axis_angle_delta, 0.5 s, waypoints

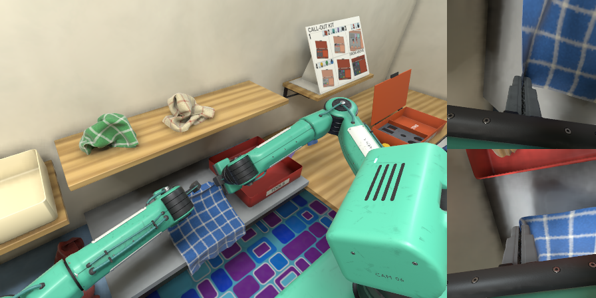R 610 -77 954, 67 0 -74, -74 -1 -67, 2. L 610 140 952, 66 0 -75, -75 -1 -66, 2. Base. Camera 65 281 1605, 64 -46 -61, -59 -81 -1

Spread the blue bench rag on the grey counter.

right position: 5.4 0.0 -4.1; rotation: 0.05 1.00 0.06 3.0; gripper: 0.0
left position: 5.4 0.0 -4.1; rotation: -0.02 1.00 0.00 3.3; gripper: 0.0
base: 0.0 0.0 0.0
